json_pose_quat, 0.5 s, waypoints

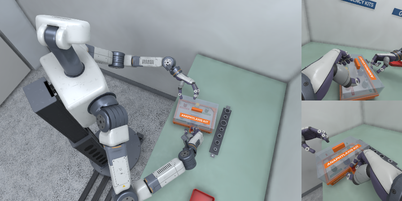R 404 -366 79, 19 74 -65, 97 -24 1, 11, tips 15 29 124, 15 65 126, 6 43 74, -10 41 66, -21 39 60. L 499 -225 143, -43 -68 -59, -69 67 -26, 60, tips 15 -10 125, 21 -84 125, 4 -85 125, -13 -85 122, -27 -87 109. Base. Camera 32 -570 1171, 25 39 -89, 82 -57 -2
{"right": {"position": [0.404, -0.366, 0.079], "rotation": [0.255, -0.715, -0.562, -0.330], "gripper": 0.011, "thumb": [0.015, 0.029, 0.124], "index": [0.015, 0.065, 0.126], "middle": [0.006, 0.043, 0.074], "ring": [-0.010, 0.041, 0.066], "little": [-0.021, 0.039, 0.060]}, "left": {"position": [0.499, -0.225, 0.143], "rotation": [0.355, 0.294, -0.842, 0.279], "gripper": 0.060, "thumb": [0.015, -0.010, 0.125], "index": [0.021, -0.084, 0.125], "middle": [0.004, -0.085, 0.125], "ring": [-0.013, -0.085, 0.122], "little": [-0.027, -0.087, 0.109]}, "base": [0.000, 0.000, 0.000]}

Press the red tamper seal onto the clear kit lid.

{"right": {"position": [0.404, -0.368, 0.070], "index": [0.014, 0.065, 0.126], "middle": [0.006, 0.044, 0.074], "little": [-0.022, 0.039, 0.059]}, "left": {"position": [0.499, -0.226, 0.115], "rotation": [0.355, 0.295, -0.842, 0.279], "thumb": [0.015, -0.009, 0.125], "index": [0.021, -0.085, 0.125], "middle": [0.004, -0.084, 0.125]}}
